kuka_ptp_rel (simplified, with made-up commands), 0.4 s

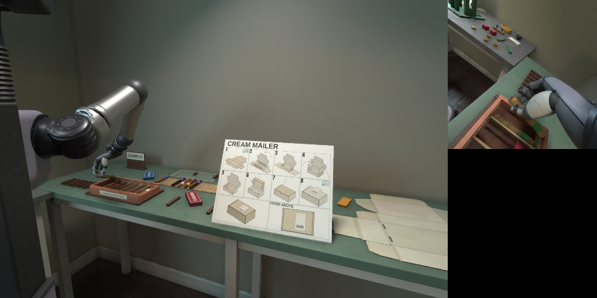R joints 127 26 20 98 18 -34 -78, 466 -59 82, -29 17 -94, 48 88 1, 11, tips 13 28 105, 19 52 106, 5 52 105, -8 35 49. Torso joints 792. Base. Camera -616 -473 411, 97 -14 -20, -14 -99 1

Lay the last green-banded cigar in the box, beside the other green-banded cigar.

PTP_REL {A1 -3.76, A2 0.24, A3 1.11, A4 -1.41, A5 -0.11, A6 1.32, A7 -1.47}
GRIP(0.0)
SET_thumb({thumb_x -0.1, thumb_y -6.1, thumb_z 2.3})
SET_index({index_x 0.5, index_y 3.0, index_z 1.1})
SET_middle({middle_x -0.2, middle_y 3.0, middle_z 1.5})
SET_ring({ring_x -0.2, ring_y -0.8, ring_z -0.1})
